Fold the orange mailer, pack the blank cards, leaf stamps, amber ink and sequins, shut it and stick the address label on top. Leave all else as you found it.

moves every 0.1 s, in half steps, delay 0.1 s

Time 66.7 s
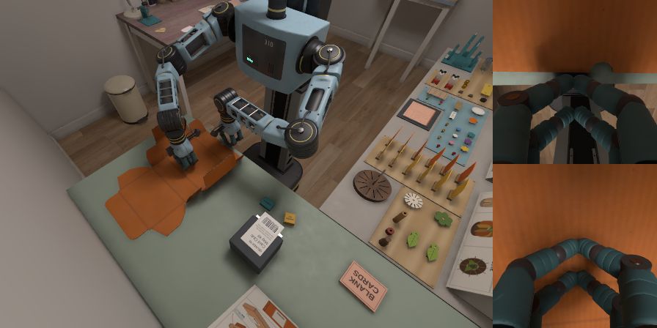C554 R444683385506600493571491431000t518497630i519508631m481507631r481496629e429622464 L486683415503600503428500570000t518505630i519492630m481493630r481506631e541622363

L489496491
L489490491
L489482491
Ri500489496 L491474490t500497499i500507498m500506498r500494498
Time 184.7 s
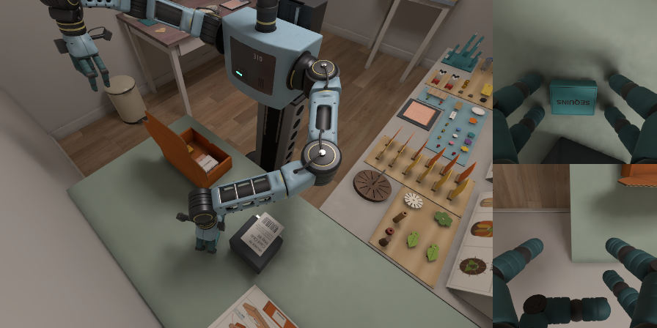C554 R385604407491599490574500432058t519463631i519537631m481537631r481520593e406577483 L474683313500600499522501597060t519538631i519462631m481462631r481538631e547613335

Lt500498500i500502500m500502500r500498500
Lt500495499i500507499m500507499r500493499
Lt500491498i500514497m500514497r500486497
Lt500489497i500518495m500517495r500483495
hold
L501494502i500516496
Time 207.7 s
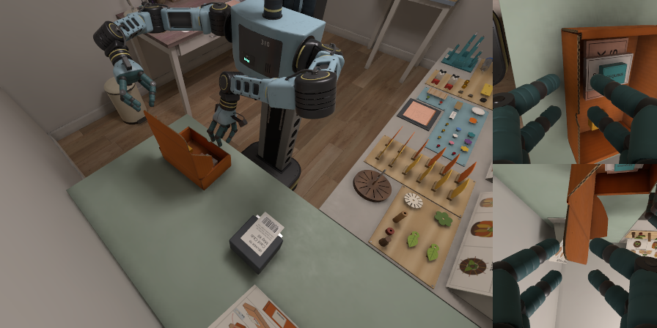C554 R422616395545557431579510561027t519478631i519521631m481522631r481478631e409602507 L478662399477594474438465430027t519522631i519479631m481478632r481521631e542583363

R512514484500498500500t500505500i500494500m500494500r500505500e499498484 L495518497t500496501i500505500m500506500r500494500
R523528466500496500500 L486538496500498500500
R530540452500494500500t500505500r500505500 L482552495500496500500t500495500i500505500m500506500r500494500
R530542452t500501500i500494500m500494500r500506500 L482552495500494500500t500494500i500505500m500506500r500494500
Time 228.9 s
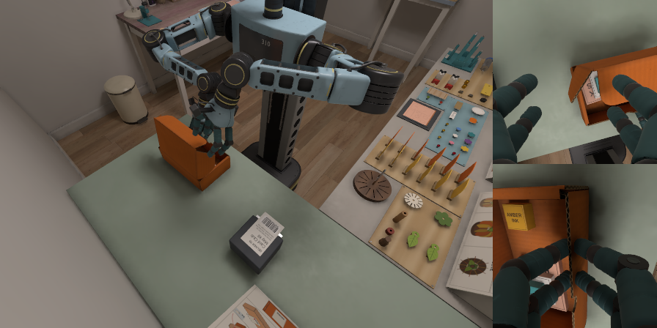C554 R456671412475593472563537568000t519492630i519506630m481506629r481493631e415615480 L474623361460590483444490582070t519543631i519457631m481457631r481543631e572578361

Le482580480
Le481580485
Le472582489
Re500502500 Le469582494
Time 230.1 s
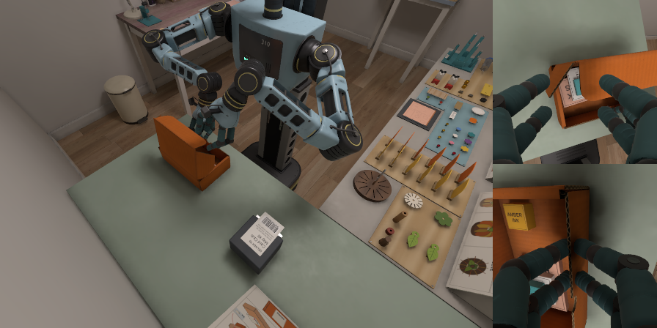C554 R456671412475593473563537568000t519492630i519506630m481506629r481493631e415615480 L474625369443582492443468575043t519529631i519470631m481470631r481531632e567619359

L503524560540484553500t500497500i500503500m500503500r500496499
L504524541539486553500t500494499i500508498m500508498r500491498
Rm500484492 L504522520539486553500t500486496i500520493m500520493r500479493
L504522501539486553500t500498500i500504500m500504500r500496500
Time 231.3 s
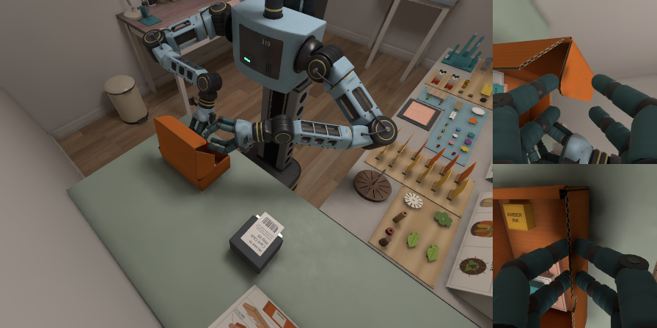C554 R456671412475593473563537568000t519492630i519506630m481506629r481493631e415615480 L474634375402519504483405526030t519523631i519477631m481477631r481523631e604632378

L478514502495500504500t500495500i500505500m500505500r500495500
L451524502490500507500
L428522504t500495500i500505500r500495500
L426510509495500504500t500495500i500505500m500505500r500495500
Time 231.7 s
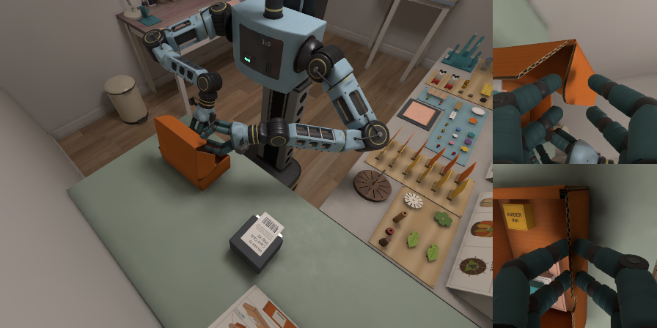C554 R456671412475593473563537568000t519492630i519506630m481506629r481493631e415615480 L469636375401516503485406530023t519519631i519481631m481481631r481519631e600637379

L448500509t500495500i500505500m500505500r500495500
L475498507t500495500i500505500m500505500r500495500
Lt500495500i500505500m500505500r500495500
Lt500495500i500505500m500505500r500495500
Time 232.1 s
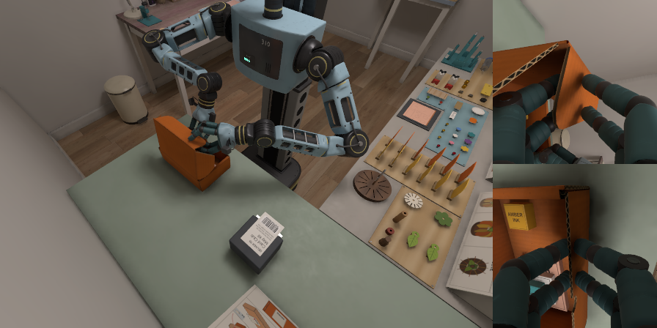C554 R456671412475593473563537568000t519492630i519506630m481506629r481493631e415615480 L461637376401515503486406531012t519513631i519486631m481486631r481514631e589647380

L501498502t500495500i500505500m500505500r500495500
Lt500499500i500505500m500505500r500495500
Li500505500m500505500r500494500
L501498502502500499500i500501500m500505500r500499500
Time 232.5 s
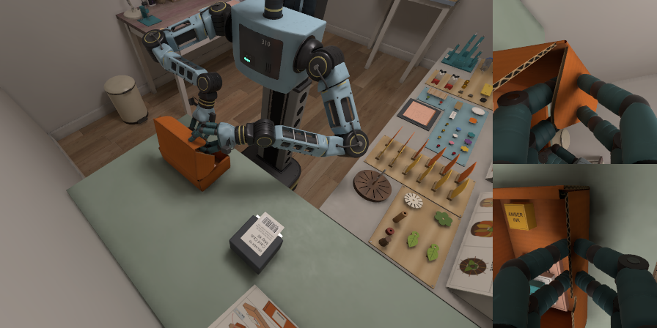C554 R456671412475593473563537568000t519492630i519506630m481506629r481493631e415615480 L461637376401515503486406531003t519510631i519491631m481491631r481509632e589647380

L501492502516500489500t500493497i500509496m500508496r500490495
L501484504531502478500t500486494i500518490m500517490r500481489
L501478504543502471500t500482491i500524485m500524485r500474484
L503476503547502469500t500484492r500476486
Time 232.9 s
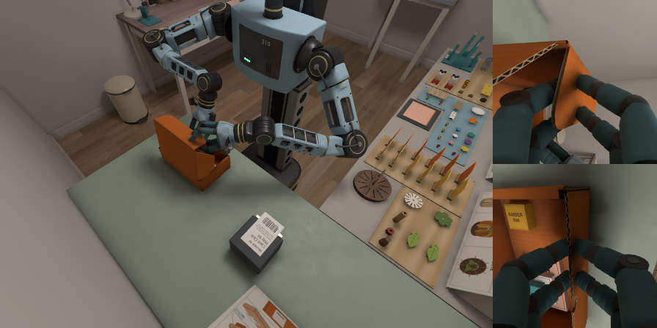C554 R456671412475593472563537568000t519492630i519506630m481506629r481493631e415615480 L461636376403522506479404520000t519507630i519493631m481493631r481507631e588647379

Rt500516491m500485492 L500478500548500473500
L499478498551498475500t500486493i500523486
L499478496551496477500
L499478496551496477500
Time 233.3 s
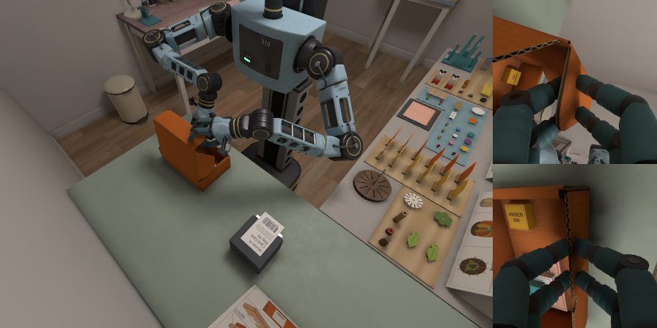C554 R456671412475593472563537568000t519492630i519506630m481507629r481493631e415615480 L461632376407535514463407490000t519507630i519494630m481493631r481507630e582644375

L496480495552494478500
L496480493551492477500
L493482492551488477500
L493482490551488475500
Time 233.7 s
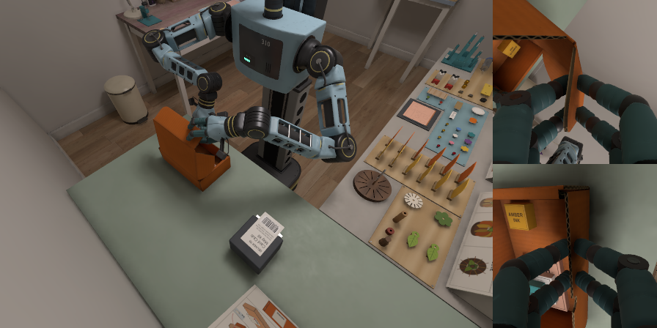C554 R456671412475593472563537568000t519492630i519506630m481507629r481493631e415615480 L460629375412542523452421461000t519508630i519494630m481493630r481507630e575643372

L491484490549486475500t500484492i500521488r500478487
L490484488548486473500
L490488488546484472500
L488490487545482470500
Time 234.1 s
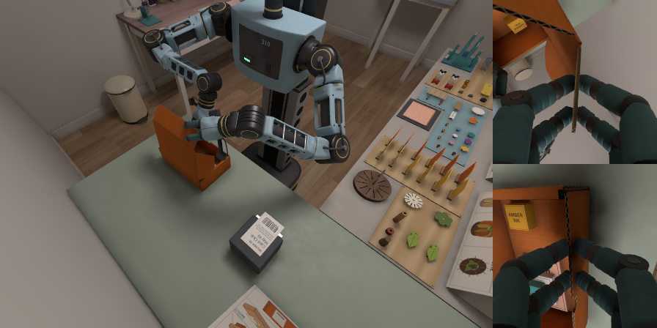C554 R456671412475593472563537568000t519492630i519506630m481507629r481493631e415615480 L458626373417547530446445436000t518508630i519495630m481493630r481507630e569640369

L488492487545482470500
L488494487543482471500i500519489m500522487
L493496492529486479500
hold
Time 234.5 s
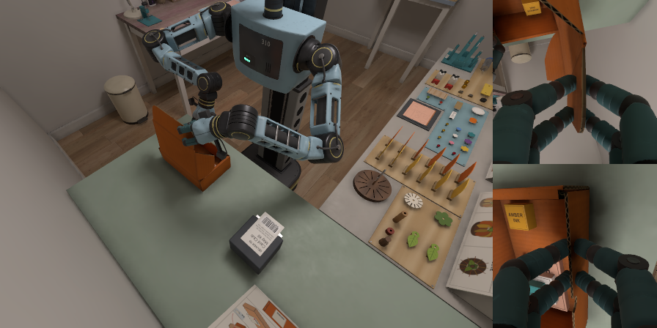C554 R456671412475593472563537568000t519492630i519506630m481507629r481493631e415615480 L456625371423553535446474420000t518509631i519496629m481494630r481507631e562637367

hold
hold
Rt500512493i500482490m500489495r500519489 L506504505482506511500t500487494i500514493m500516492r500482491
Rt500504498i500494497m500496498r500507497 L511506509464512525500t500495498i500505498m500506497r500494497
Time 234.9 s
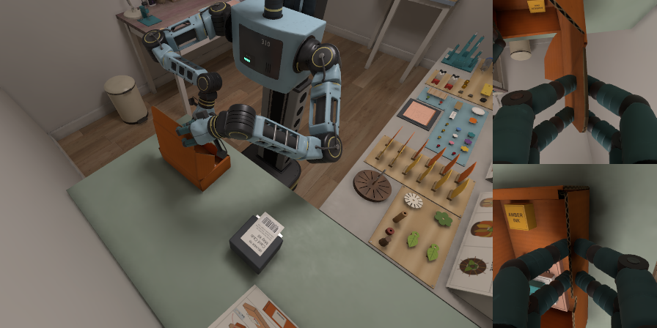C554 R456671412475593472563537568000t519492630i519506630m481507629r481493631e415615480 L456624370424554535447478418000t518509631i519496629m481494630r481507631e560636366

Rt500499500i500501500m500501500r500499500 L516510512449516534500t500501500i500499500m500499500r500501500
Rt500497500i500503500m500503500r500497500 L517512514444518535500t500503500i500497500m500497500r500503500
Rt500496500i500505500m500505500r500496500 L515514514441518534500t500505500i500495500m500495500r500504500
R501494504t500483500i500520500m500520501r500482499 L515516516441518532500t500517499i500480500m500482500r500518499e544524521
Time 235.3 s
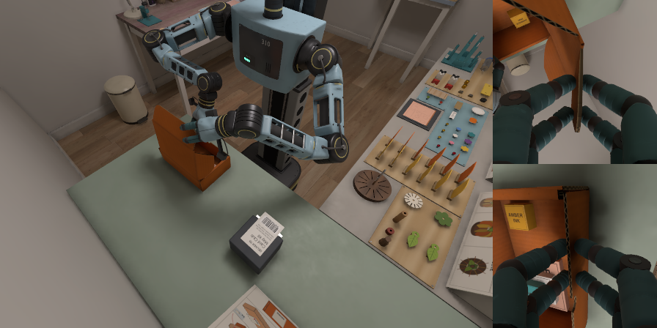C554 R456671412475593472563537568003t519489630i519508630m481509629r481490631e415615480 L458626372417548528447447434002t518511631i519493630m481491630r481510631e567639368

R503458512498494501500t500470500i500531500m500530501r500469499 L517514516442516530500t500527500i500470501m500471501r500528500
R500418523496484501500t500472500i500531500m500529501r500470499 L525510514445514526500t500527500i500469501m500470501r500530500
R473396529491468498500t500483500i500521500r500480500 L554492501458510521500
R443398531486456496500m500510500 L581476485474508512500
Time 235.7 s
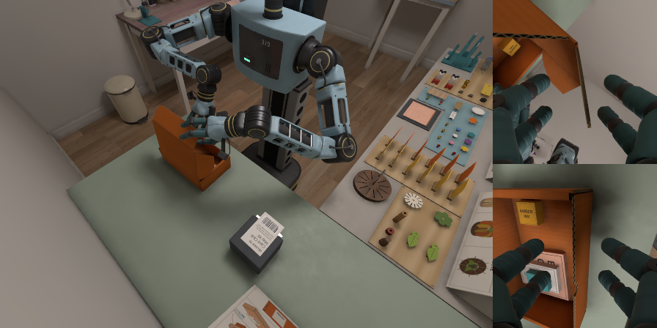C554 R456662414476592470559539571060t519461631i519536631m481536631r481463631e414613481 L461628374411541521454420463057t518538631i519465631m481465631r481536632e575642371

R417406531484448494500i500504500 L577480459480520502500i500495500
R408410529481444493500 L552496437479536494500
R403412526481444493500 L524516418476550490500
R403412524479444494500m500501500 L504526415476556488500m500499500
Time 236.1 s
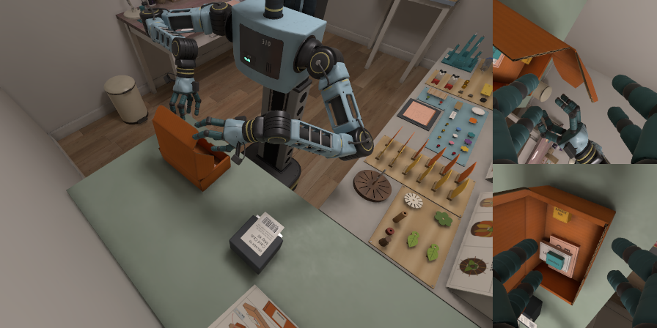C554 R443646419492589456536544582069t519457631i519543631m481542631r481457631e409605505 L473626366414544527451415482069t518543631i519458631m481458631r481543631e586638371

R406414519479444494500 L494530445473560487500
R412422513477442494500 L492528481473560487500
R431446499477440494500e507494531 L489528512471560486500
R453474482477438494500e499502496 L488528524473556487500
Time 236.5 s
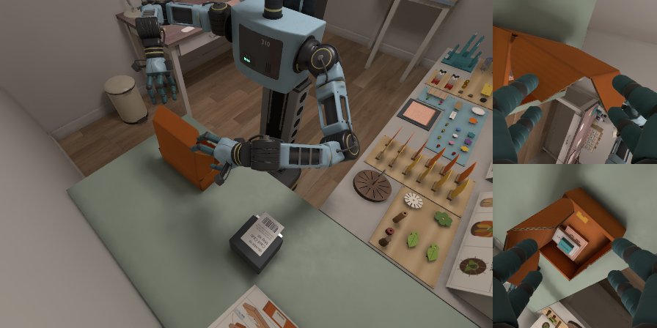C554 R426631421513583446509554584069t519457631i519543631m481543631r481457631e412602525 L473632358432555548444418514069t518543631i519458631m481457631r481543631e573634365

R471498467477436494500 L492520521481540491500
R483512455477436492500
R491520448475436493500
R494524445475436493500
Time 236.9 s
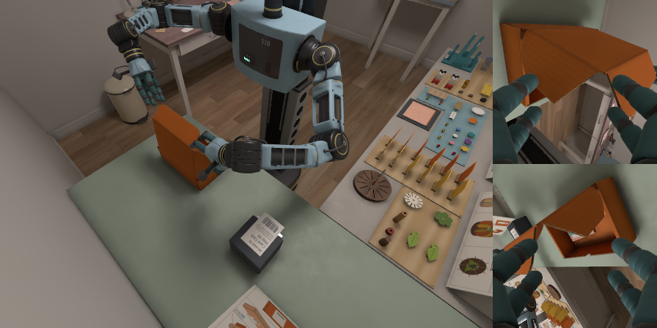C554 R421630415539574445481565574069t519457631i519543631m481543631r481457631e411603522 L472636361446563556446424535069t518543631i519458631m481457631r481543631e563631363

R496526445477438494500
R494526445478442496500
R497518461484460496500
hold
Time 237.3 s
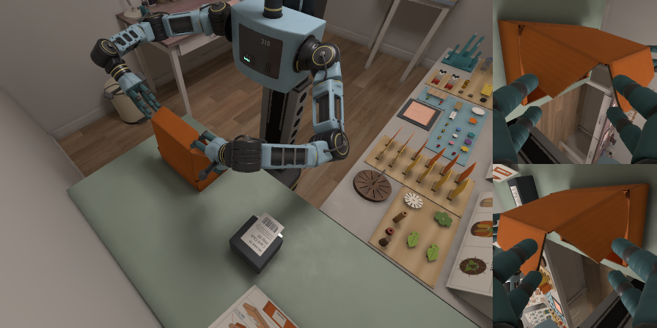C554 R420634406561565454460575552069t519457631i519543631m481543631r481457631e409609506 L472635361446564555445424535069t518543631i519458631m481457631r481542631e563631363

hold
hold
R503500503501500502500
R502500501
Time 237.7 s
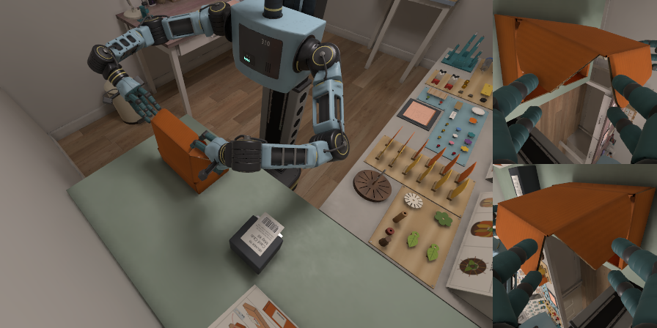C554 R420635404564563456458576549069t519457631i519543631m481543631r481457631e409610501 L472635361446564555446424535069t518543631i519458631m481457631r481542631e564631363

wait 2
Lr500502500
R499498498502504499500 L497484497499502498500
R496496493505512496500 L488458489503506497500
R493496492507514494500 L480462481505508496500r500502499
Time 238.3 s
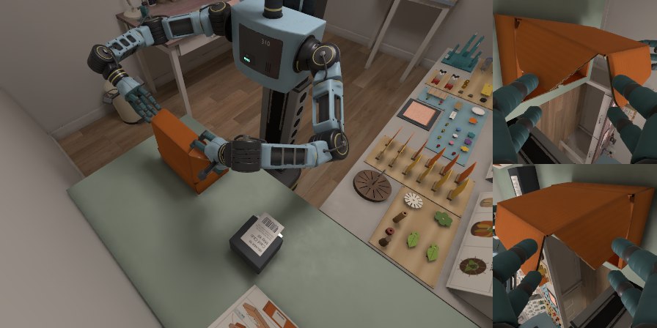C554 R420635404563564456458576550069t519457631i519543631m481543631r481457631e409610501 L471634360447564556445424535069t518543631i519458631m481457631r481543631e563630363

L476502476505510494500r500500499
L479532479503508495500r500499500
L490530488501506498500
hold
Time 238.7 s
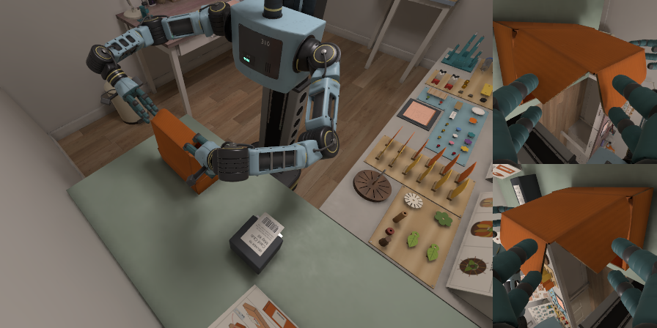C554 R419635403562563454463576554069t519457631i519543631m481543631r481457631e409610500 L467634356452563561445424536069t518543631i519458631m481457631r481543631e554626362

L502502501
hold
hold
hold
R519506488499502502500 L487504518499500502500
